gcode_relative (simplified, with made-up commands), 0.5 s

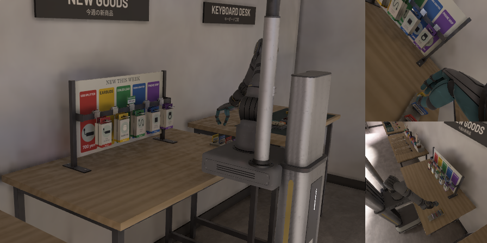R 375 -297 140, 5 1 -100, 100 3 5, 16, tips 13 25 105, 18 54 105, 4 53 105. Base. Camera -687 1516 622, 57 -79 -22, -81 -59 3

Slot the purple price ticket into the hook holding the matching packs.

G91 G1 X-34.2 Y-42.7 Z-50.1 A0.1 B0.3 C-1.3 S16.1
